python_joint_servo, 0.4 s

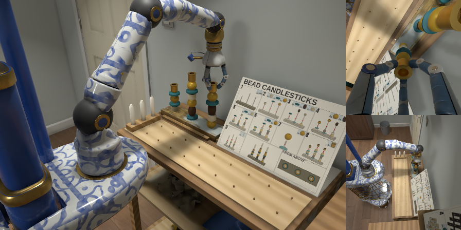R joints 0 34 2 76 -1 70 -5, 595 6 233, 0 0 -100, 99 11 0, 29, tips 0 -22 146, 19 11 146, -19 11 146. Torso joints 501. Base. Camera -252 -702 688, 58 66 -47, 74 -67 -4
arm.servo_j([0.007, 0.593, 0.029, 1.324, -0.017, 1.224, -0.090])
arm.gripper.move(0.029)
arm.move_thumb(0.000, -0.022, 0.146)
arm.move_index(0.019, 0.011, 0.146)
arm.move_middle(-0.019, 0.011, 0.146)
torso.move(0.501)
base.move(0.000, 0.000, 0.000)

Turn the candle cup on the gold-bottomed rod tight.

arm.servo_j([-0.113, 0.594, -0.158, 1.328, 0.094, 1.226, 0.738])
arm.gripper.move(0.014)
arm.move_thumb(0.000, -0.009, 0.140)
arm.move_index(0.001, 0.002, 0.137)
arm.move_middle(-0.002, 0.000, 0.137)
